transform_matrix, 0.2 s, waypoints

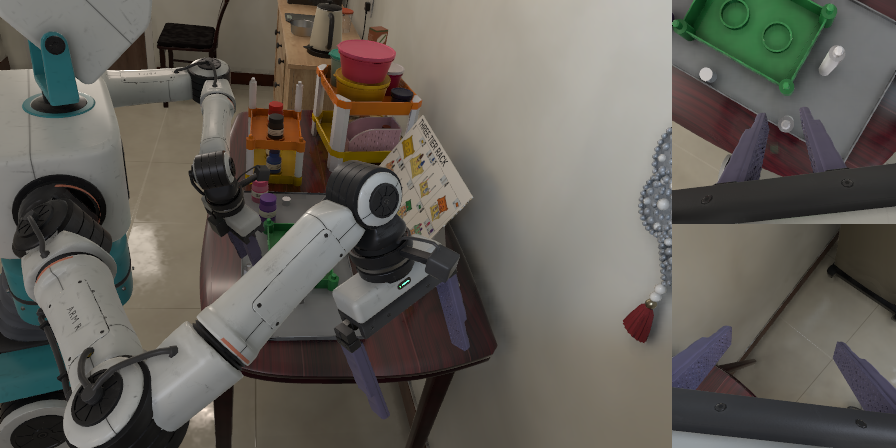R 427 -546 1110, 33 -26 -91, -94 -22 -27, 128. L 375 -33 899, 32 12 -94, 34 -94 0, 40. Base. Camera 94 -864 1626, 41 71 -58, 90 -42 12
right matrix: 0.130 -0.936 0.328 0.427 -0.938 -0.223 -0.264 -0.546 0.320 -0.273 -0.907 1.110; gripper: 0.128
left matrix: 0.883 0.344 0.320 0.375 0.324 -0.939 0.116 -0.033 0.340 0.001 -0.940 0.899; gripper: 0.040
base: 0.000 0.000 0.000

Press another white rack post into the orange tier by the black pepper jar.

right matrix: 0.130 -0.936 0.328 0.427 -0.938 -0.223 -0.264 -0.546 0.320 -0.273 -0.907 1.109
left matrix: 0.883 0.344 0.319 0.374 0.324 -0.939 0.116 -0.033 0.339 0.001 -0.941 0.869
